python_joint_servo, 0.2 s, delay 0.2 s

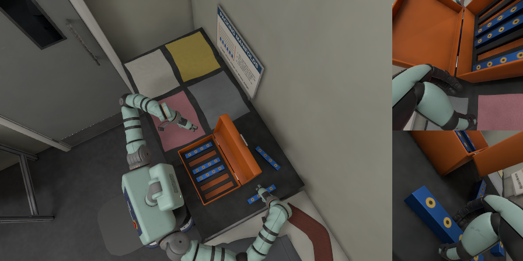R joints 85 62 -35 82 140 -105 -23, 623 -204 23, 12 1 -99, -6 100 0, 41, tips 13 12 105, 18 66 105, 3 66 106. L joints 49 100 17 129 139 -95 37, 437 257 137, 13 12 -98, -69 73 0, 43, tips 12 -11 104, 18 -67 105, 4 -67 105. Torso joints 77. Base. Camera 359 -184 1319, 8 33 -94, 90 -44 -7
right.servo_j([1.491, 1.087, -0.605, 1.432, 2.443, -1.837, -0.408])
right.gripper.move(0.041)
right.move_thumb(0.013, 0.012, 0.105)
right.move_index(0.018, 0.066, 0.105)
right.move_middle(0.003, 0.066, 0.106)
left.servo_j([0.849, 1.746, 0.304, 2.250, 2.421, -1.664, 0.646])
left.gripper.move(0.043)
left.move_thumb(0.012, -0.011, 0.104)
left.move_index(0.018, -0.067, 0.105)
left.move_middle(0.004, -0.067, 0.105)
torso.move(0.077)
base.move(0.000, 0.000, 0.000)

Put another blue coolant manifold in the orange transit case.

right.servo_j([1.485, 1.085, -0.604, 1.432, 2.438, -1.834, -0.413])
right.gripper.move(0.037)
right.move_thumb(0.013, 0.015, 0.105)
right.move_index(0.018, 0.063, 0.105)
right.move_middle(0.003, 0.063, 0.106)
left.gripper.move(0.044)
left.move_index(0.018, -0.068, 0.105)
